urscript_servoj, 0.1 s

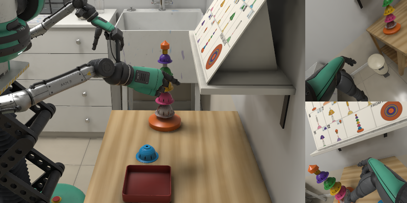R joints 44 57 -48 113 45 -34 90, 566 -104 233, 22 80 -55, 96 -26 0, 72, tips 15 -12 123, 15 105 124, 6 44 74, -10 40 66, -21 39 60. L joints -25 30 42 143 50 -85 3, 327 377 182, 0 0 -100, -100 0 0, 96, tips 15 12 123, 23 -106 124, 6 -106 125, -10 -40 66, -21 -39 60. Torso joints 258. Base. Camera 599 -1073 653, -5 89 -45, 100 5 -1
servoj([0.7691, 0.9883, -0.8296, 1.9645, 0.7889, -0.5852, 1.5641]) # right
rq_move(64) # right
set_thumb([0.015, -0.012, 0.123]) # right
set_index([0.015, 0.105, 0.124]) # right
set_middle([0.006, 0.044, 0.074]) # right
set_ring([-0.010, 0.040, 0.066]) # right
set_little([-0.021, 0.039, 0.060]) # right
servoj([-0.4386, 0.5258, 0.7398, 2.5006, 0.8726, -1.4884, 0.0544]) # left
rq_move(0) # left
set_thumb([0.015, 0.012, 0.123]) # left
set_index([0.023, -0.106, 0.124]) # left
set_middle([0.006, -0.106, 0.125]) # left
set_ring([-0.010, -0.040, 0.066]) # left
set_little([-0.021, -0.039, 0.060]) # left
set_torso([0.258])
set_base([0.000, 0.000, 0.0000])

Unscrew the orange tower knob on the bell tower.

servoj([0.7664, 0.9976, -0.8288, 1.9633, 0.7999, -0.5742, 1.5589]) # right
set_index([0.015, 0.106, 0.124]) # right
set_middle([0.006, 0.044, 0.075]) # right
set_little([-0.021, 0.039, 0.061]) # right
servoj([-0.4378, 0.5284, 0.7340, 2.5103, 0.8651, -1.4928, 0.0642]) # left
set_middle([0.005, -0.106, 0.125]) # left
set_little([-0.021, -0.039, 0.061]) # left
set_base([-0.002, 0.020, 0.0081])
